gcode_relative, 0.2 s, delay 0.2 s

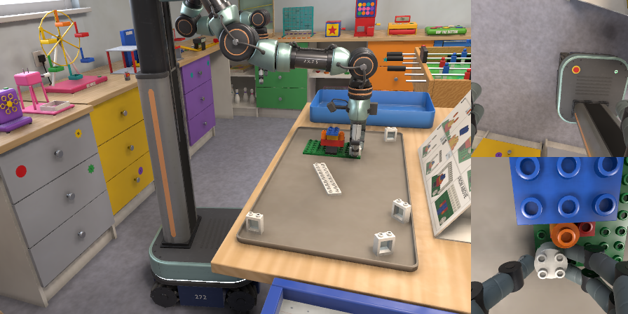R 540 -327 791, 1 2 -100, 21 98 2, 26, tips 0 -22 145, 12 21 146, -12 20 147. L 243 280 862, 0 0 -100, 0 -100 0, 126, tips 0 75 145, 12 -74 147, -12 -74 147. Base. Camera 359 -1315 1222, -14 90 -42, 99 13 -6

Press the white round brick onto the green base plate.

T1 G91 G1 X-0.3 Y-0.6 Z7.8 A0.0 B0.0 C0.0 S45.7
T1 M100 (thumb) 0.0 -3.7 0.5
T1 M100 (index) 0.0 3.0 0.0
T1 M100 (middle) 0.0 4.1 0.0
